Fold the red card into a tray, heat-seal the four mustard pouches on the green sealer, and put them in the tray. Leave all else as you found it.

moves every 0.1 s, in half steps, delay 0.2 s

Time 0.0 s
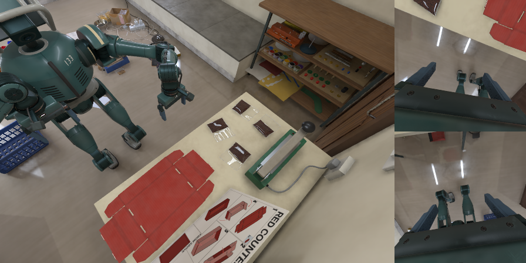C561 R381644326500600499434500425110e332623279 L477663363500600500434499425110e465640431

hold
R500496500 L500496500
R500484500e500484500 L500482500e500484500
R500466500e500466500 L500466500e500466500
R500454500e500456500 L500454500e500456500
R500450500e502454500 L500450500e500454498
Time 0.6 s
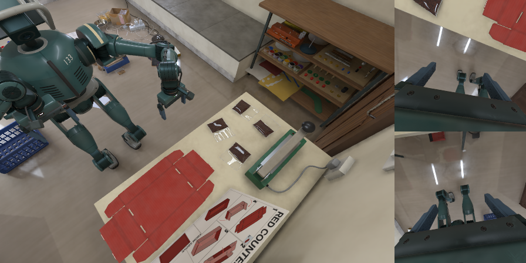C561 R381641326500600499434500425110e332622279 L477661363500600500434499425110e465638430

R500452500e502454500 L500452500e500456498
R500454500e500454500 L500454500e500454500
R500456500e500456500 L500458500e500456500
R500458500e500458500 L500458500e500456500
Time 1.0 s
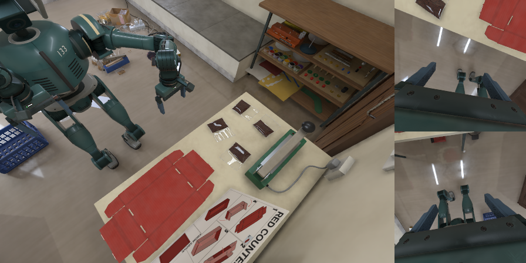C561 R381632326500600499434500425110e332612279 L477651363500600499434499425110e465628430

R500462500e498460500 L500462500e500460502
R500474500e498468498 L500472500e499466504
R500488500e498484498
Re498494500
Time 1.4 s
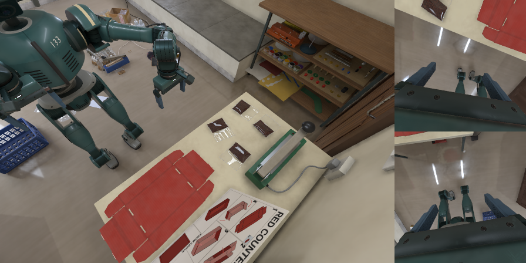C561 R381622326500600499434500425110e332602279 L477641363500600500434499425110e465619430

hold
hold
hold
hold
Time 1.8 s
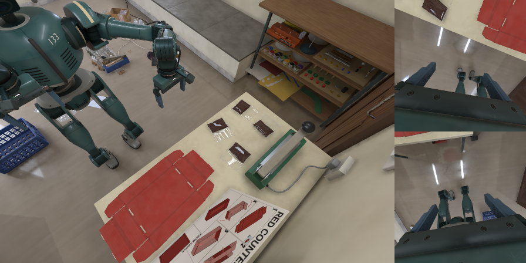C561 R381621326500600499434500425110e332600279 L477641363500600500434499425110e465617431

hold
R499500504504504501500
R498502510508508500500
R497502516510512500500
R493502521514516501500e486496497
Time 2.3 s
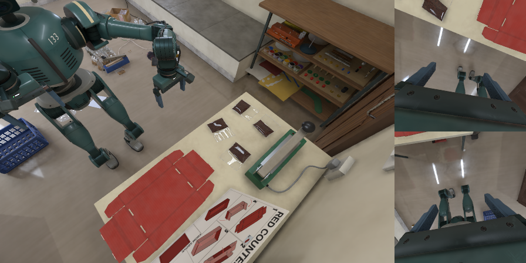C561 R381621326500600500433500426110e332600279 L477641363500600500434499425110e465617431

R492502527520520502500e480496496
R491500531524526503500e478498495
R492498535527530506500e477498495
R491494541531534509500e477500495
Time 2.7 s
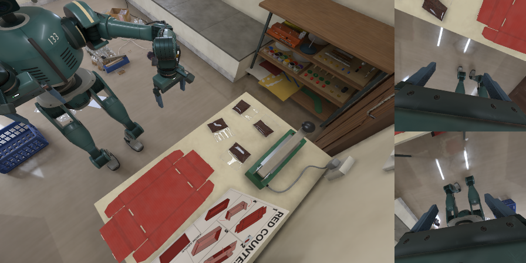C561 R379622331500599511425507434110e329600279 L477640363500600499434499425110e465617431

R490488545534540511500e473502494
R490482549539544517500e468498495
R493476552543548519500e466500495
R495468552548554525500e466502497
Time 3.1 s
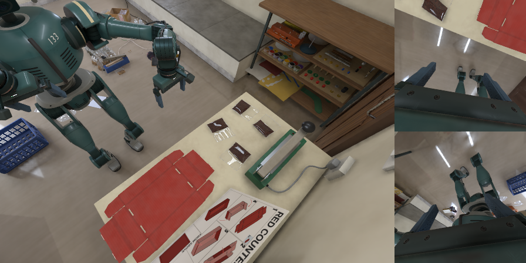C561 R377620341500593537408515463110e324600277 L477641363500600500434499425110e465617431

R497458551553556532500e460504496
R502448547556558536500e460502498
R507440542559562541500e455504499
R515428534565564549500e449502499
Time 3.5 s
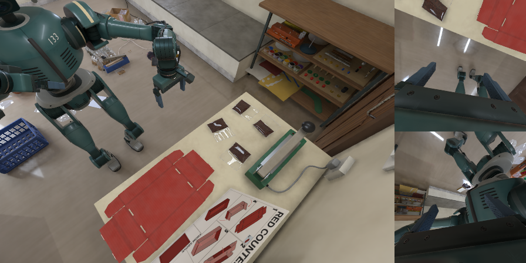C561 R376612352504574567400500506110e316600277 L477641363500600500434499425110e465617431

R522420519570564556500
R530414504574562563500
R537412490580560568500e450506504
R544414468587558570500e445508507
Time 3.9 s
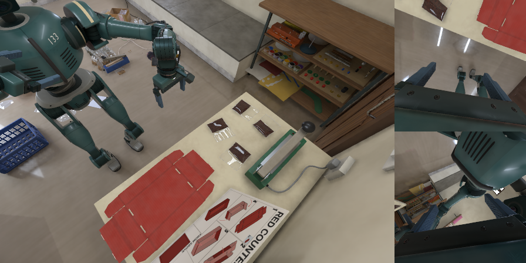C561 R380596358521539590422451539110e306600277 L477640363500600499434499425110e465617431

R549418445593556573500e445510509
R551428423599550574500e449512510
R552440403605546574500e450510512
R549456384611544573500
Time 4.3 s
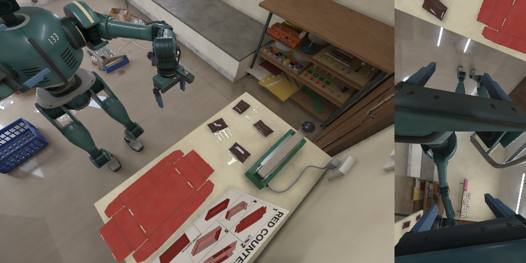C561 R388580352547502588470406518110e295602278 L477641363500600500434499425110e465617431

R545478364620544571500
R538504349625544566500
R532534343622546559500
R524560348613548553500
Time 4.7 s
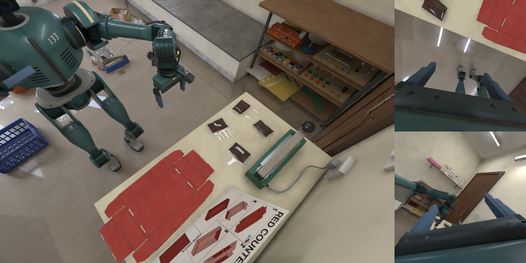C561 R400570324583474549518429431110e284604281 L477641363500600499434499425110e465617431

R518584367596548547500
R516604387576546547500
R515618409553542548500e516508491
R516624436528534553500e532508484
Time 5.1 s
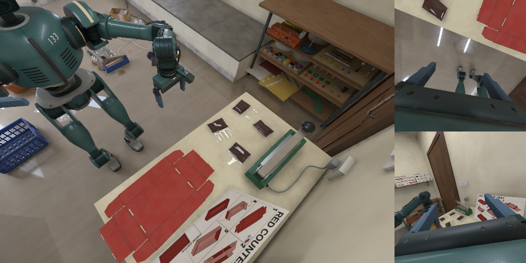C561 R405582295599487504504499400110e277606284 L477641363500600499434499425110e465617431

R515628458509524561500e545500481
R514622481494512564500e558502478
R513620499484498566500e570506478
R507616514479486567500e570508480
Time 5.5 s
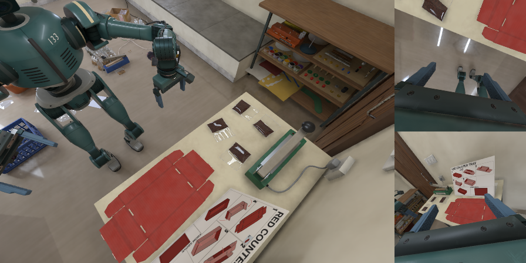C561 R408608280594528479473520406110e283607281 L477641363500600500434499425110e465617431

R500606527479476567500e575512483
R494594536482470564500e576516488
R489586543485464560500e569516492
R483576543488462557500
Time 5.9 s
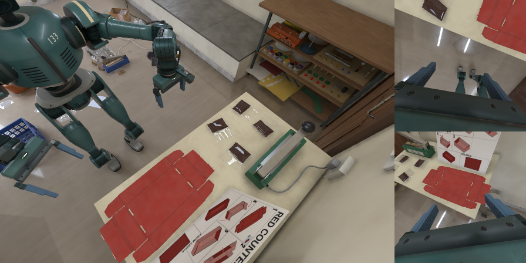C561 R410636283568571480481490402110e298609277 L477640363500600500434499425110e465617431

R478562544491460551500e562522497
R476552546496460546500
R476548544499460543500e553526503 Le500500502
R477538542500462539500e550528507
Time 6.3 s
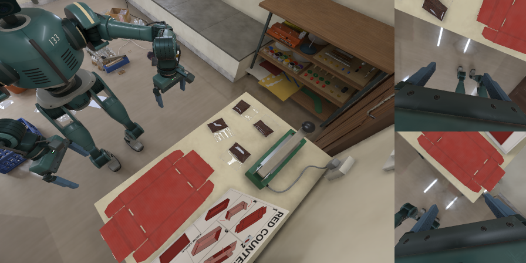C561 R406651293539591488516481403110e313613275 L477640363500600499434499425110e465617430

R476530538501466533500e541524507
R477522532502468529500e532514505
R480518526503472523500e529516506
R485510521504478519500e522512505
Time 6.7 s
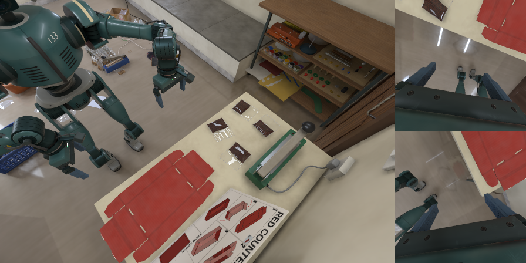C561 R401659302515599496546489412110e323618276 L477641363500600500434499425110e465616431

R488508518505482515500e521512507
R491506512502488511500
R494504507501492506500
hold
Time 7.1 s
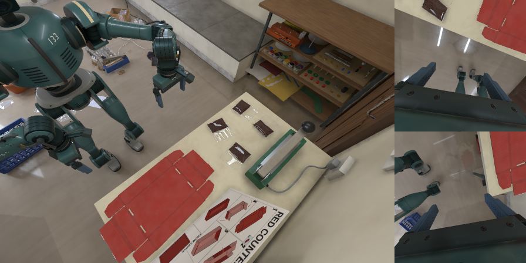C561 R398661306502600500560499420110e328621278 L477640363500600499434499425110e465617431

hold
hold
B502500500
B510501499
B521503497
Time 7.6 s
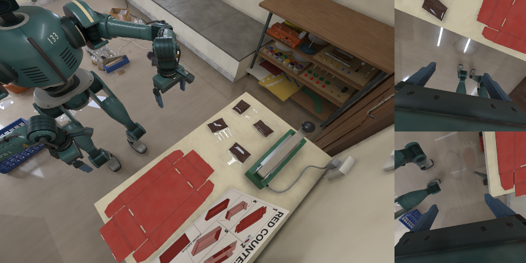C561 R397662306500600500562500422110e329622278 L477641363500600500434499425110e465617431

B533505495
B543506493
B551506492
B558507491
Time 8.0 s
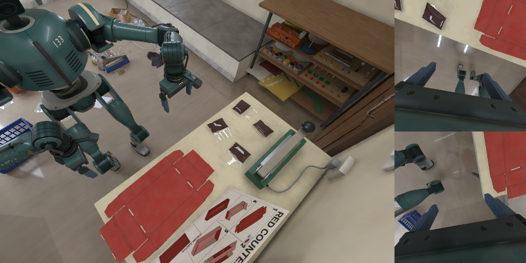C561 R405662300500600500561500421110e335622273 L486640356500600499433499425110e472617425

B562508490
B565508490
B566508490
B562508490
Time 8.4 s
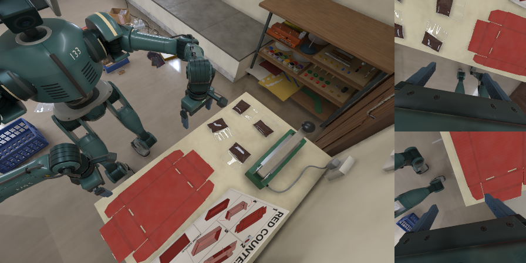C561 R423662283500600500559500419110e351622260 L506640337500600499431499427110e493617408

B558508490
B551507492
B544505494
B534504495
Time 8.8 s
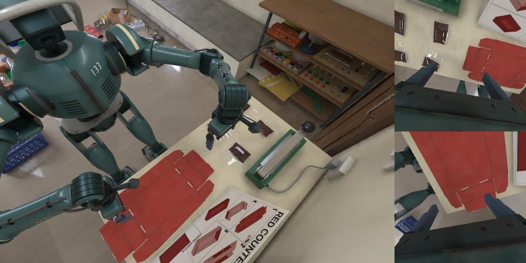C561 R442662265500600500557500418110e370622243 L526641317499600500429499429110e516617387

B523503496
B512502498
hold
hold
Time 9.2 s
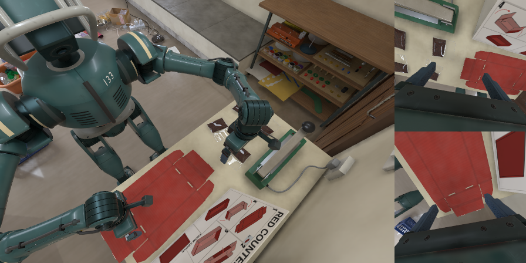C561 R451662256500600500556500417110e380622234 L536641306499600500428499430110e528617375

hold
hold
hold
hold
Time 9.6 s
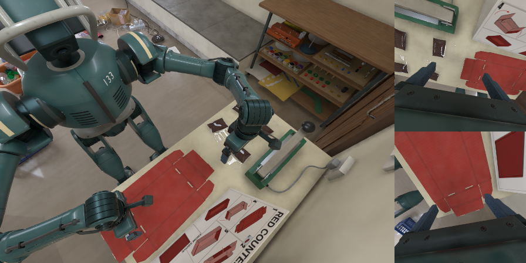C561 R451662257500600500556500417110e381622234 L536640306500600500428499430110e529616375

R504502499500500500460 L494502499500502500460
R531512496497496497460 L472514490500518500460e500494498
R561524493493492494460 L443528480500536500460e500488498
R585534487491488492460 L422538473500548500460e501478496
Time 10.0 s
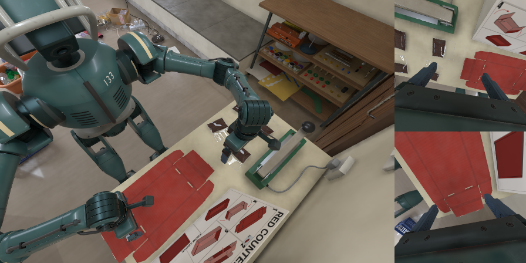C561 R452662256500600500556500417105e381622234 L535641306500600499427499432102e529617375

R597540486490488492460 L412542471500552500460e499476487
R601540487490488492460 L408542470500554500460e495486476
R601540487490486492460 L406544470500556500460e493500466
R591536487490488492460 L408544470500556502464
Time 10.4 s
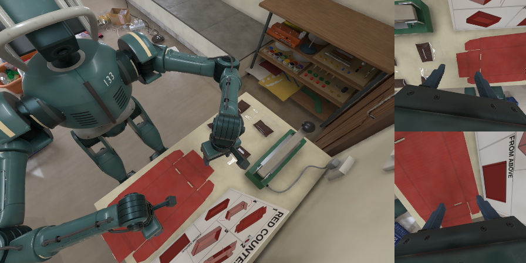C561 R468669254505600494561493421073e394624237 L520648301500600500409500457070e529613373

R574528489491490492460 L409544468500554502500
R544518493495494495460 L407544468500556500500
R515508497497498497463 L406544470500556500500
R502500498498500498500 L408544470500554500500
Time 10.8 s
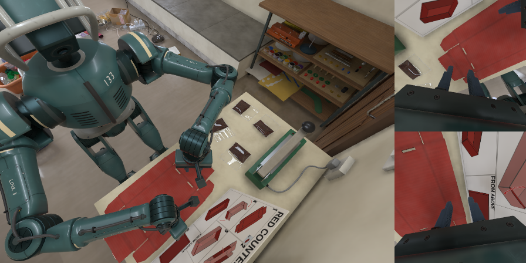C561 R488676251510599488567484428037e408626243 L500658295500600500400500498034e526615364

L408544470500554500500
L406544470500556500500
L410542471500554500500e460516440
L418540472500550500500e459512444
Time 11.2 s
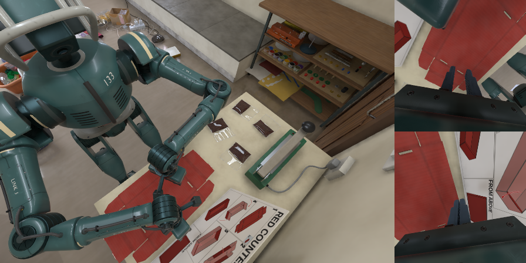C561 R490677251512598487568483429000e409626244 L477669288500600500410500544025e520620351

L431534477500542500500
L458520487500524502500
hold
hold
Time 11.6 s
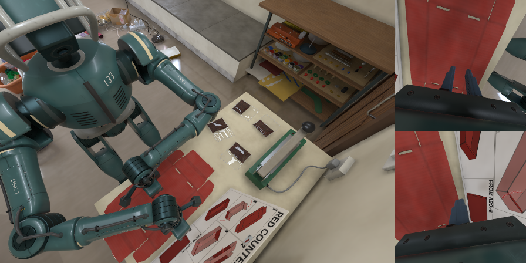C561 R490677251512598487568483429000e409626244 L462676283501600501429500570025e511623339

hold
L500520500
L498544500
L498560502
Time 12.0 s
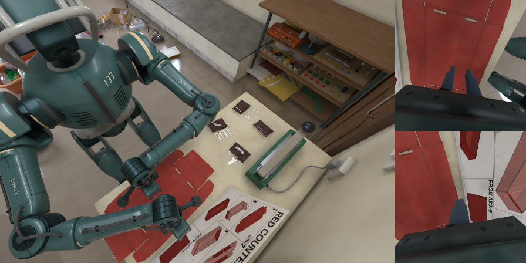C561 R490677251512598487568483429000e409626244 L460677282500600500431500572025e510624338

L500566502
L500562502
L500552500
L500538500
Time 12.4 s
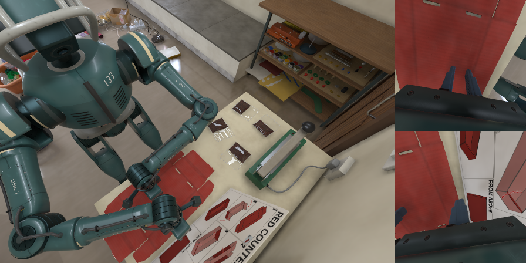C561 R490677251512598487568483429000e409626244 L460690282500600501431499572025e509630339

L500526500
R500502500 L500524500
hold
hold
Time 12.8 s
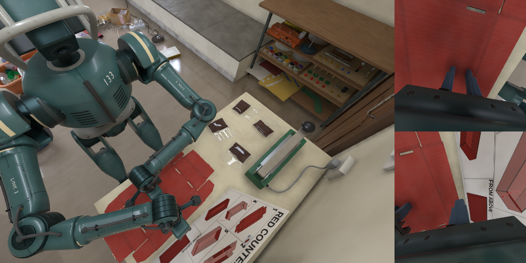C561 R490677251512598487568482429000e409626244 L460695282500600500431500572025e508634339

hold
L500518500
L500514502
R507504504502500500500 L505512507
R512508513 L509512516
R516512520502498502500 L515512528
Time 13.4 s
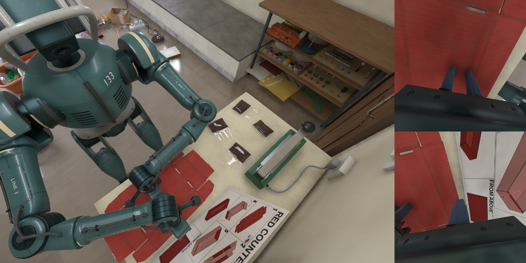C561 R490677251512598487568483429000e409626244 L460695282500600500431500572025e509634339

R520512521502498502500 L518512532
R522512523503500503500 L518512532e519496525
R520512521 L518512532
R520514521502500502500 L516512530
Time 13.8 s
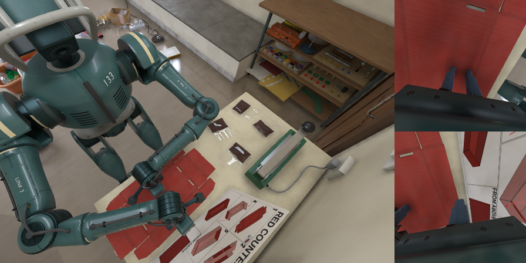C561 R492679254511599488569484429000e413627247 L461695285499600500431500572025e511634343

R520514521502498502500 L515512528
R518512520502498502500 L510512519
R515508517502500502500
R508506510502500500500
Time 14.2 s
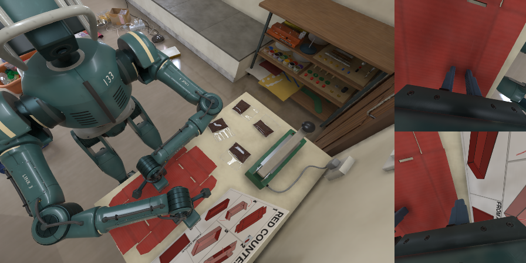C561 R497682260509599490569487429000e418628251 L464695291499600499431500572025e515633347

hold
hold
hold
R502508498 L510512512500502498500
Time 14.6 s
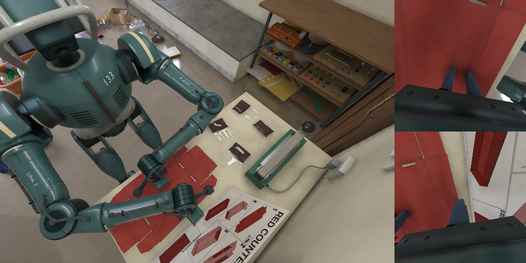C561 R499683262508599492569488429000e420629253 L464695292499600499431500572025e515633348

R505514497502502502500 L514512519
R505518497 L515512524
R504516499 L513512523502500498500
R502510498 L511512517
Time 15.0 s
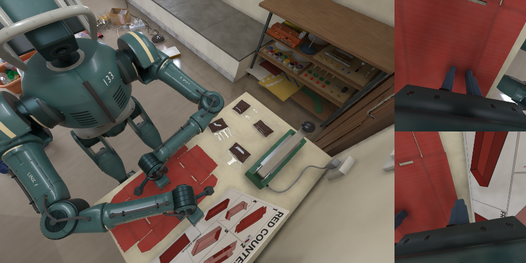C561 R499684262508599492569489428000e420630254 L465695293499600499431500572025e516633349

hold
R500502500
hold
hold
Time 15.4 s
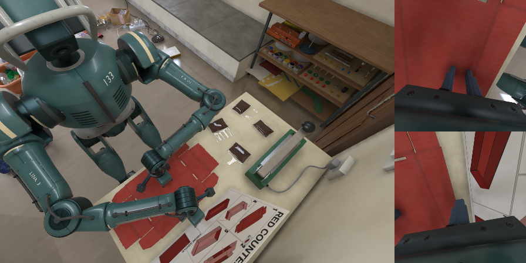C561 R500687261507599492569489428000e421630254 L467695295499600499431500572025e517633351

hold
R501514494500502500500
R500528490
R500534492
R501532494
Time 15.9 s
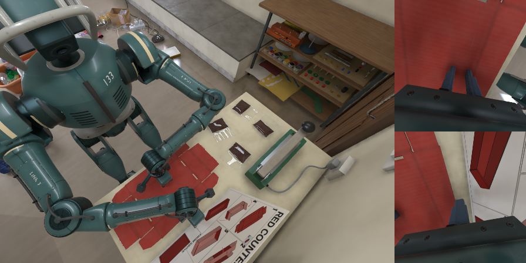C561 R500688261508599492568489428000e421631254 L467695295499600499431500572025e517633351

R500526498
R500518500
R500510498
hold
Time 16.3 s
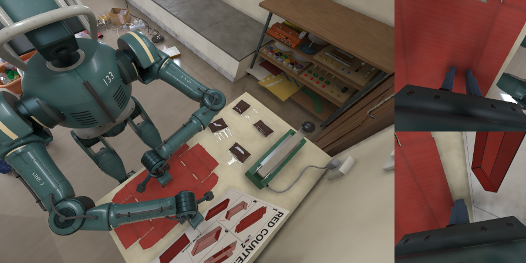C561 R500694260507599492568489428000e421634255 L467695295499600499431500572025e517633351

hold
R500504502 L504516501
R497502503 L504520499
R494500507 L505520497
R495500505
R498502502
